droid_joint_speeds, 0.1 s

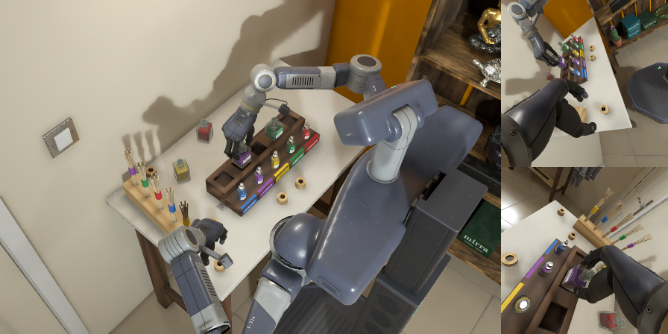R joints 38 81 -84 85 107 -69 -47, 481 -66 131, 0 -1 -100, 1 100 -1, 39, tips 15 18 124, 24 72 126, 6 72 125, -10 43 56, -22 42 50. L joints 96 87 -86 122 118 -72 -54, 307 248 157, 1 0 -100, -26 97 0, 55, tips 15 -12 125, 24 -82 126, 6 -82 125, -10 -40 66, -22 -39 59. Torso joints 535. Base. Camera -169 692 1382, 38 -47 -80, -77 -64 1

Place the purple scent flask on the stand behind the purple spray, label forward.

[0.00, -0.01, -0.01, 0.00, -0.01, 0.01, 0.00, 0.74, 0.000, 0.000, 0.000, 0.000, 0.000, 0.000, 0.000, 0.000, 0.000, 0.000, 0.000, 0.000, 0.000, 0.000, 0.000, 0.04, -0.04, -0.07, -0.01, -0.05, 0.00, -0.07, 0.42, 0.000, 0.000, 0.000, 0.000, 0.000, 0.000, 0.000, 0.000, 0.000, 0.000, 0.000, 0.000, 0.000, 0.000, 0.000, 0.004, 0.000, 0.000, 0.00]
